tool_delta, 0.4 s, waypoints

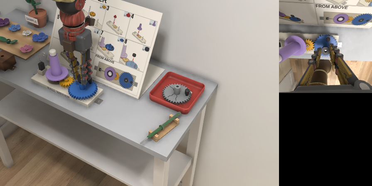R -196 783 935, 0 100 0, 89 0 -45, 27. Base. Camera 873, 0 68 73, 100 0 0

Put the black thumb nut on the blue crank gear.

R500501502500500500514 B500500500
